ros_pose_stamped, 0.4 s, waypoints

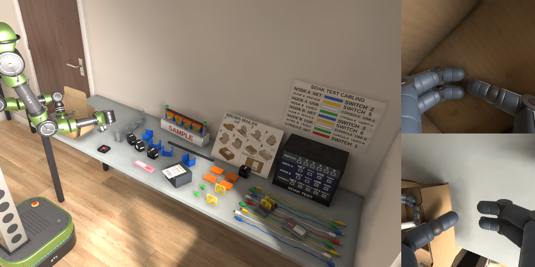R 513 -220 83, 20 47 -86, 8 -88 -46, 24, tips 0 -21 130, 12 19 130, -12 20 130. L 476 26 0, 26 -5 -97, -66 -74 -13, 4, tips 0 8 124, 12 -13 130, -12 -12 126. Base. Camera -584 -1607 1143, 74 41 -54, 52 -85 7
right_pose: {position: {x: 0.5127, y: -0.2197, z: 0.0833}, orientation: {x: -0.965, y: -0.014, z: -0.106, w: 0.241}}
right_gripper: {position: 0.0236}
right_thumb: {thumb_x: 0.0000, thumb_y: -0.0208, thumb_z: 0.1296}
right_index: {index_x: 0.0115, index_y: 0.0194, index_z: 0.1305}
right_middle: {middle_x: -0.0115, middle_y: 0.0204, middle_z: 0.1304}
left_pose: {position: {x: 0.4758, y: 0.0263, z: -0.0002}, orientation: {x: -0.923, y: 0.362, z: -0.130, w: 0.022}}
left_gripper: {position: 0.0035}
left_thumb: {thumb_x: 0.0000, thumb_y: 0.0082, thumb_z: 0.1240}
left_index: {index_x: 0.0115, index_y: -0.0134, index_z: 0.1303}
left_middle: {middle_x: -0.0115, middle_y: -0.0115, middle_z: 0.1261}
base: {forward: 0.0000, left: 0.0000, turn_left: 0.000}

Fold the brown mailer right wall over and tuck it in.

right_pose: {position: {x: 0.5101, y: -0.1430, z: 0.0819}, orientation: {x: -0.919, y: -0.050, z: -0.162, w: 0.357}}
right_gripper: {position: 0.0235}
right_thumb: {thumb_x: 0.0000, thumb_y: -0.0203, thumb_z: 0.1300}
right_index: {index_x: 0.0115, index_y: 0.0196, index_z: 0.1306}
right_middle: {middle_x: -0.0115, middle_y: 0.0202, middle_z: 0.1305}
left_pose: {position: {x: 0.4731, y: 0.0275, z: -0.0099}, orientation: {x: -0.923, y: 0.361, z: -0.129, w: 0.021}}
left_gripper: {position: 0.0105}
left_thumb: {thumb_x: 0.0000, thumb_y: 0.0133, thumb_z: 0.1290}
left_index: {index_x: 0.0115, index_y: -0.0124, index_z: 0.1303}
left_middle: {middle_x: -0.0115, middle_y: -0.0128, middle_z: 0.1303}
